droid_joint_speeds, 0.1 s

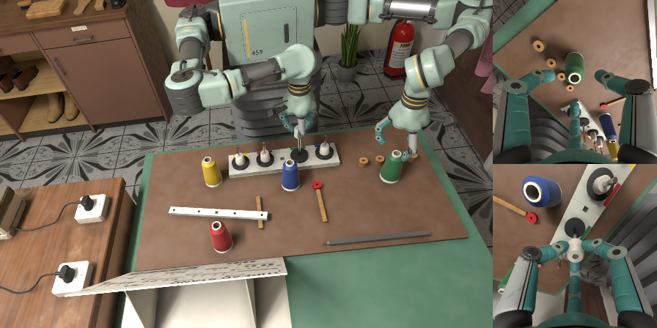R joints 94 6 -88 114 -121 110 73, 351 52 149, -1 0 -100, -100 1 1, 23, tips 0 -19 146, 18 10 146, -17 9 146. L joints 101 57 -99 110 -118 107 18, 457 307 150, 0 -1 -100, 100 -1 0, 69, tips 0 43 147, 37 -21 146, -37 -22 147. Torso joints 330. Base. Camera 1073 -63 878, -64 -5 -76, 6 99 -12

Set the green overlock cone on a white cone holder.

[-0.08, 0.00, -0.07, 0.01, -0.07, -0.06, 0.03, 0.95, 0.000, 0.000, 0.000, 0.000, 0.000, 0.000, 0.000, 0.000, 0.000, 0.00, 0.00, 0.00, 0.00, 0.00, 0.00, 0.00, 0.51, 0.000, 0.000, 0.000, 0.000, 0.000, 0.000, 0.000, 0.000, 0.000, 0.000, 0.000, 0.000, 0.00]
